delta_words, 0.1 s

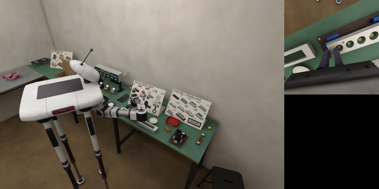R -79 1184 1333, 0 100 0, -69 0 72, 16. Base. Camera 1247, 0 57 82, 100 0 0

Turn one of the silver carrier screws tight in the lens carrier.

R down 1 tipnear 1 ccw 28 B500500500
